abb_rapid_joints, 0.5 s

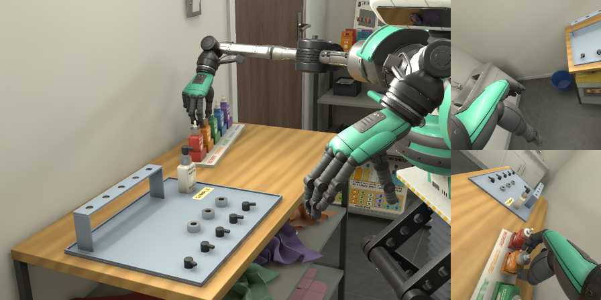R joints 80 71 -63 37 115 -91 -89, 468 -608 107, -1 -1 -100, 58 81 -1, 38, tips 15 20 124, 24 73 125, 7 73 125, -10 40 66, -21 39 60. L joints 1 69 47 133 80 -101 27, 370 364 274, 0 0 -100, -100 0 0, 96, tips 15 12 123, 21 -106 124, 4 -106 125, -13 -107 122, -28 -104 102. Torso joints 231. Base. Camera 653 1094 636, -14 -93 -34, -99 16 -3
T_ROB_R: MoveAbsJ [80.0,70.6,-63.4,36.8,115.4,-90.7,-89.0], vmax, fine, tool0;
T_ROB_R: g_MoveTo 37.8;
T_ROB_R: Set_thumb [15.2,20.5,124.3];
T_ROB_R: Set_index [24.1,73.1,125.1];
T_ROB_R: Set_middle [6.7,73.3,125.3];
T_ROB_R: Set_ring [-9.7,40.1,65.7];
T_ROB_R: Set_little [-20.9,38.9,59.6];
T_ROB_L: MoveAbsJ [1.0,69.4,47.0,133.3,80.0,-100.8,27.5], vmax, fine, tool0;
T_ROB_L: g_MoveTo 96.0;
T_ROB_L: Set_thumb [15.0,12.0,123.1];
T_ROB_L: Set_index [21.1,-105.7,124.2];
T_ROB_L: Set_middle [4.0,-106.2,125.3];
T_ROB_L: Set_ring [-12.6,-106.9,121.5];
T_ROB_L: Set_little [-28.1,-104.4,102.2];
Set_torso [231.1];
Set_base [0.0,0.0,0.0];

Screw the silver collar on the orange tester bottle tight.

T_ROB_R: MoveAbsJ [79.9,70.8,-63.3,37.1,115.4,-90.6,-88.9], vmax, fine, tool0;
T_ROB_R: g_MoveTo 28.2;
T_ROB_R: Set_thumb [15.2,25.5,124.3];
T_ROB_R: Set_index [24.1,69.1,125.1];
T_ROB_R: Set_middle [6.7,68.3,125.3];
T_ROB_R: Set_little [-20.7,38.9,59.7];
Set_base [0.0,0.1,0.0];
